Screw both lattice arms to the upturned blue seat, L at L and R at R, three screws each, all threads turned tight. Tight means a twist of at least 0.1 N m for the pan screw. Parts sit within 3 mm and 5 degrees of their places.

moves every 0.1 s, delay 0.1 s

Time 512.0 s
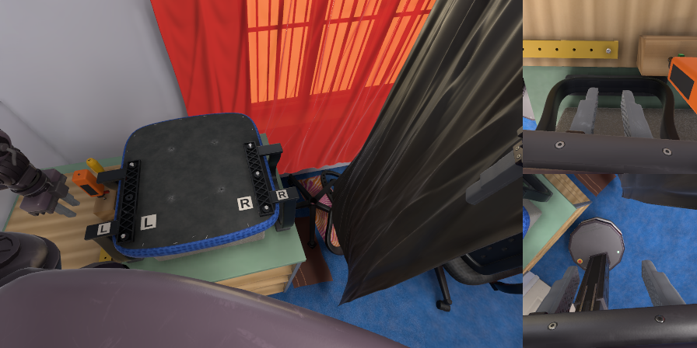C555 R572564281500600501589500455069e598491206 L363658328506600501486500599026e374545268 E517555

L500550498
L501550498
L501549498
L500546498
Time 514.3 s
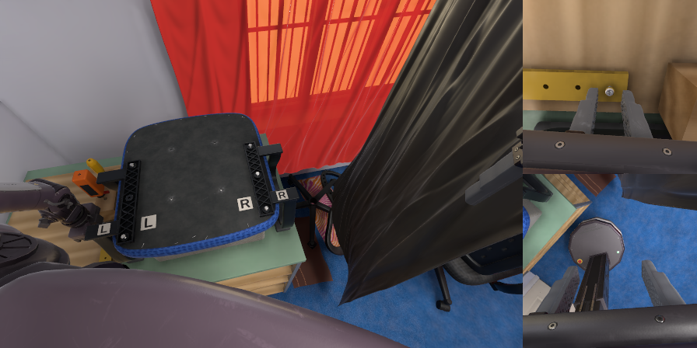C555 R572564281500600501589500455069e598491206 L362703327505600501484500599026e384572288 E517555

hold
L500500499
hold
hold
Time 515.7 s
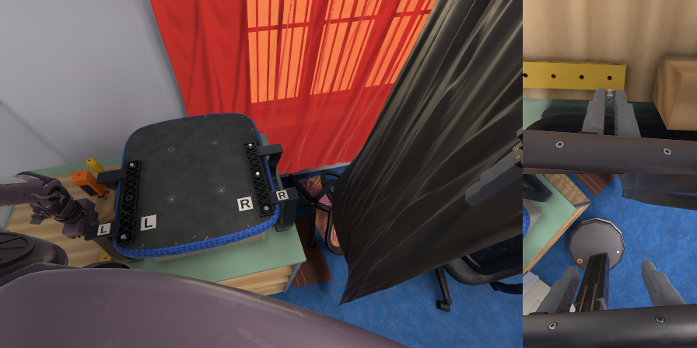C555 R572564281500600500589500455069e598491205 L362693326505600501484500599010e380563283 E517555

L501448499
L501448499
L502448499499501500500
L504448499499502500500e496484478
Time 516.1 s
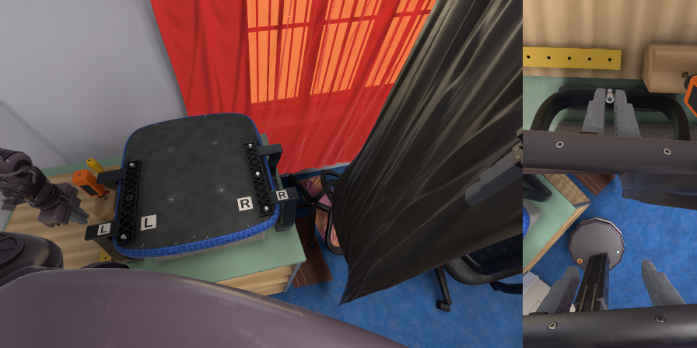C555 R572564281500600500589500455069e598491206 L362670327505600501484499599010e375549272 E517555

L511450501500504500500e497488479
L520454502500507500500e498491482
L531462504500511499500
L541472506499515499500
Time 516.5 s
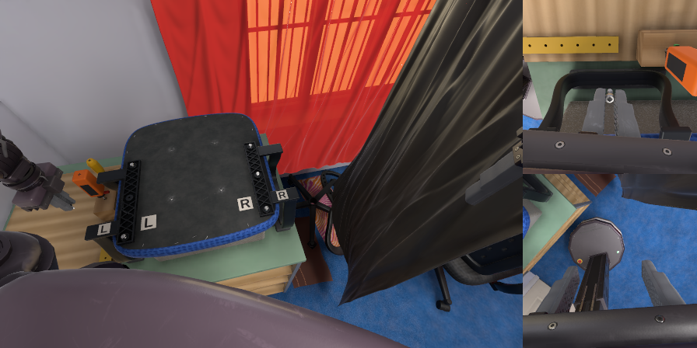C555 R572564281500600501589500455069e598491206 L367648327505600501490500600010e374542262 E517555

L548484508499518500500
L551494509500519500500
L550500508500519500500
L547502507500518500500
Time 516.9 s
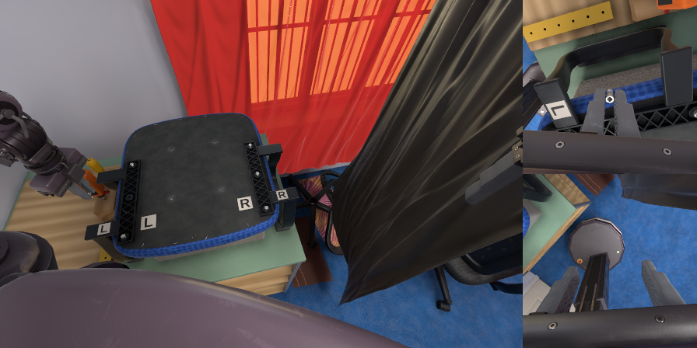C555 R572564281500600500589500455069e598491206 L386640331505600499516500599010e373543264 E517555

L538501505500515499500
L527501503500510499500
L514500501500505500500
hold
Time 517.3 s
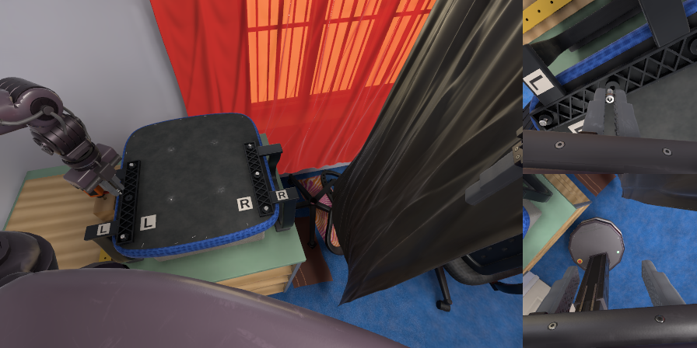C555 R571564281500600500589500455069e598491206 L403641334505600498538500593010e374547271 E517555

L501499499
hold
hold
hold
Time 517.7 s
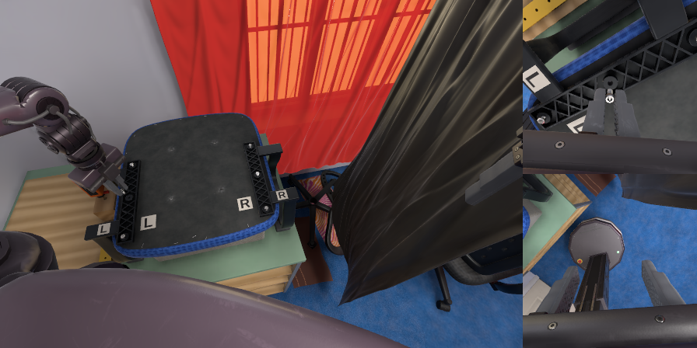C555 R571564281500600501589500455069e598491206 L404641334505600498539500592010e375547271 E517555

L501499498
hold
L501499498
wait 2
L501506498
L502512498
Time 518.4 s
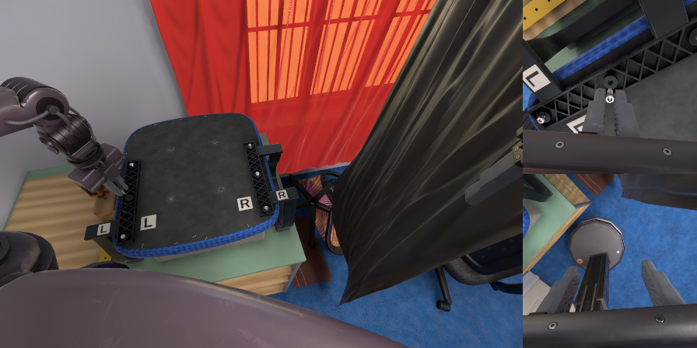C555 R571564281500600501589500455069e598491206 L404642334505600498539500592010e375547271 E517555

L502513499
L501510499
L500507498
L500506498
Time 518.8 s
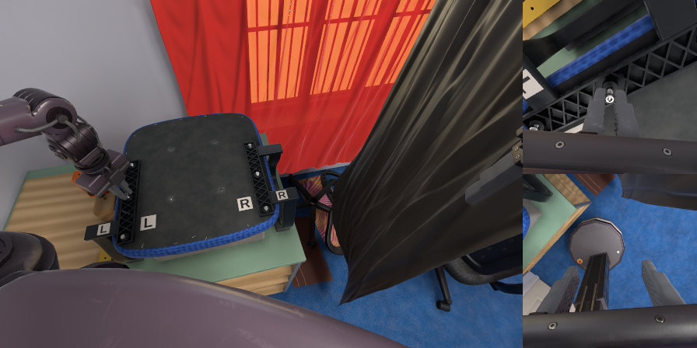C555 R571564281500600501589500455069e598491206 L404647334505600498539500592010e375548273 E517555

L500506498
L501505498
L501503499
hold
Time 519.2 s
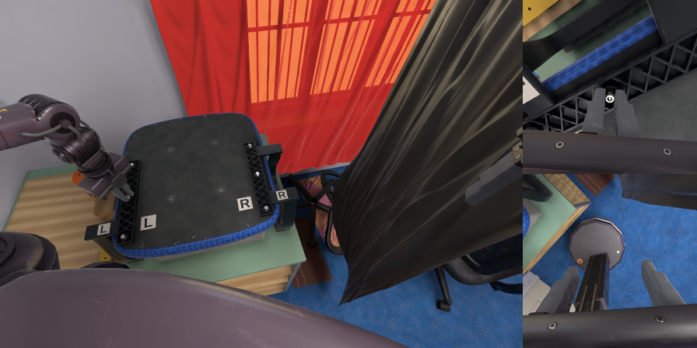C555 R571564281500600501589500455069e598491206 L404650334505600498539500592010e375549274 E517555

hold
L501499498500500500516
hold
hold
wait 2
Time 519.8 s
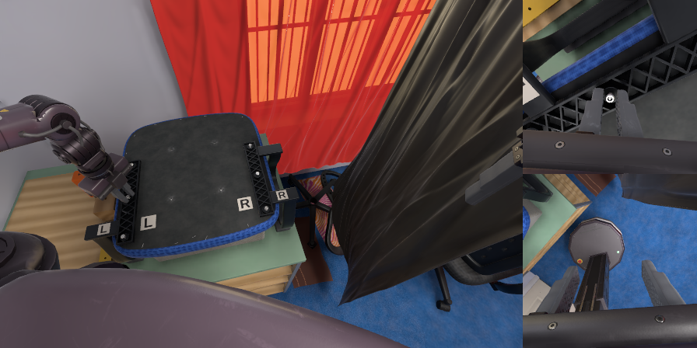C555 R571564281500600501589500455069e598491206 L404650334505600498539500592014e375549274 E517555

hold
L499493500500501500538
L497482501500502500500
L487479505501508500500
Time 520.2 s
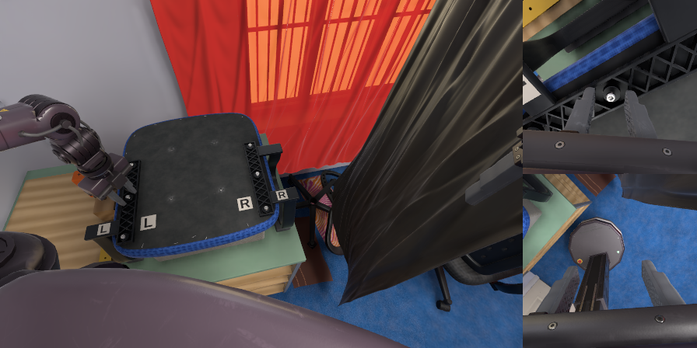C555 R571564281500600501589500455069e598491206 L404649334505600498539500592040e375549273 E517555

L473485512501516501500
L462492517501522501500
L459497519501524501500
L458499519501524501500
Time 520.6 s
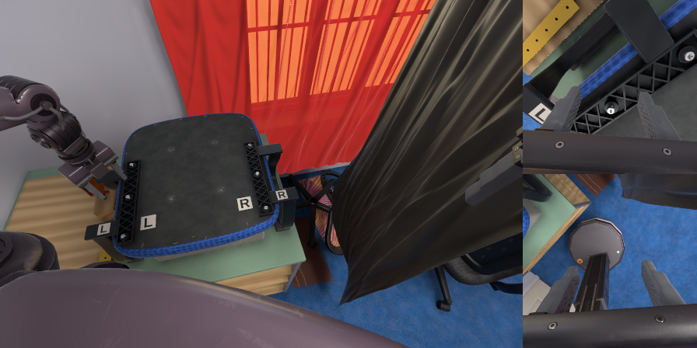C555 R571564281500600501589500455069e597491206 L393643339503600498558500581064e375548273 E517555

L458499520502525501500
L458498519502525501500
L458498519502525501500
L459500518501524502500
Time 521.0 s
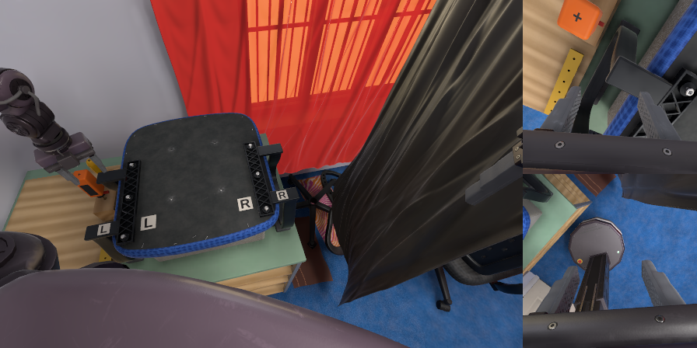C555 R572564281500600501589500455069e598491205 L374643348502600499584499554064e377552278 E517555

L461504518501523502500
L471509514501518501500
L484515506501510501500
L494514501501504501500
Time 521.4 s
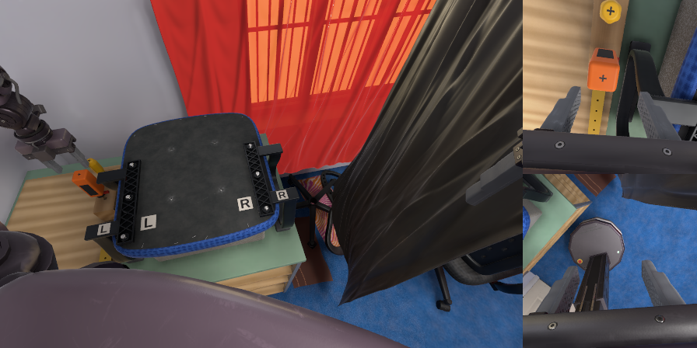C555 R572564281500600501589500455069e598491205 L359644356501600499596499527064e383559290 E517555

hold
hold
hold
hold
